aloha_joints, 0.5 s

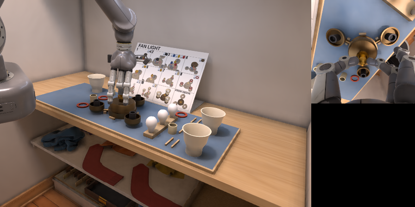R joints -49 37 -38 114 22 47 110, 529 151 114, 1 0 -100, -68 -73 -1, 19, tips 0 -23 159, 30 94 176, 0 19 161, -30 95 176. Torso joints 790. Base. Camera 77 -646 440, 57 73 -38, 80 -60 6
[-0.859, 0.643, -0.666, 1.989, 0.391, 0.824, 1.925, 0.13, 0.000, -0.023, 0.159, 0.030, 0.094, 0.176, 0.000, 0.019, 0.161, -0.030, 0.095, 0.176, 0.790, 0.000, 0.000, 0.000]

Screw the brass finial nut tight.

[-0.860, 0.644, -0.665, 1.989, 0.390, 0.823, 1.924, 0.20, 0.000, -0.028, 0.158, 0.030, 0.114, 0.165, 0.000, 0.026, 0.160, -0.030, 0.112, 0.166, 0.790, 0.000, 0.000, 0.000]
